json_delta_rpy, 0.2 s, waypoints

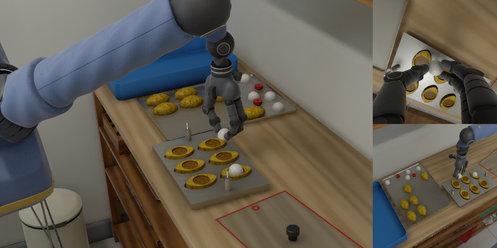R 655 -264 89, 1 1 -100, 29 -96 0, 26, tips 0 -25 177, 15 23 178, -15 24 178. Base. Camera -161 -1623 958, 40 79 -47, 87 -48 -6

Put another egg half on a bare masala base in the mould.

{"arm": {"position": {"x": -23.5, "y": -31.1, "z": -2.8}, "rotation": {"roll": -0.3, "pitch": 0.4, "yaw": -1.6}, "grip": 0.07, "thumb": {"thumb_x": 0.0, "thumb_y": 4.7, "thumb_z": -2.1}, "index": {"index_x": 0.0, "index_y": -3.9, "index_z": -1.0}, "middle": {"middle_x": 0.0, "middle_y": -3.9, "middle_z": -1.0}}}
